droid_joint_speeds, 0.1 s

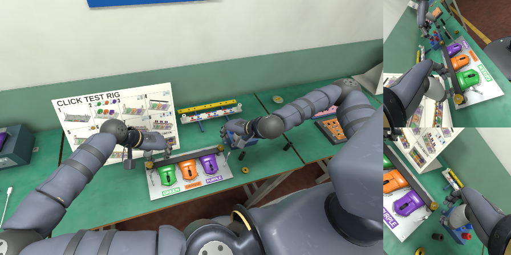R joints 89 29 -95 133 49 -83 87, 408 -12 118, 0 -1 -100, 94 35 0, 30, tips 15 25 124, 24 71 125, 6 70 125, -10 40 66, -21 39 59. L joints 107 78 -115 115 121 -59 -59, 409 276 116, 0 0 -100, -9 100 0, 31, tips 15 -25 124, 24 -71 125, 6 -71 125, -10 -40 66, -21 -39 59. Torso joints 640. Base. Camera 64 280 742, 57 -21 -79, -29 -96 5

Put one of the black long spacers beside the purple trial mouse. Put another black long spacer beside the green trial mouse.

[0.09, 1.29, -0.19, 0.38, 0.23, 1.14, -1.41, 0.67, 0.000, 0.000, 0.000, 0.000, 0.000, 0.000, 0.000, 0.000, 0.000, 0.000, 0.000, 0.000, 0.000, 0.000, 0.000, 0.13, -0.52, -0.07, 0.38, -0.23, 0.51, 0.89, 0.71, -0.001, -0.073, -0.009, 0.003, 0.035, -0.010, 0.000, 0.036, -0.007, 0.000, 0.000, 0.000, 0.001, -0.005, -0.017, -0.005, 0.000, 0.000, 0.00]
